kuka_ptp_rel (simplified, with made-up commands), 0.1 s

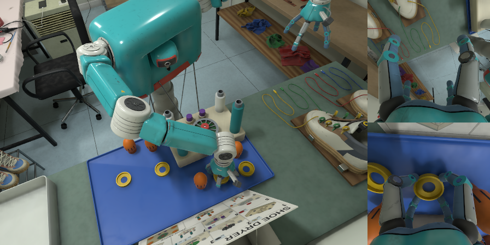R joints 90 33 -106 67 -73 61 19, 555 -173 819, 0 0 -100, -89 -45 0, 55, tips 0 -34 123, 34 0 123, 0 34 123, -34 0 123. L joints 96 59 -61 75 -80 111 -51, 521 298 1145, 0 0 -100, 0 -100 0, 126, tips 0 73 123, 73 0 123, 0 -73 123, -73 0 123. Torso joints 428. Base. Camera 761 -469 1631, -48 37 -80, 70 71 -9

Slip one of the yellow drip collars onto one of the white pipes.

R: PTP_REL {A1 1.55, A2 1.13, A3 0.48, A4 1.56, A5 0.47, A6 1.22, A7 0.53}
R: GRIP(39.4)
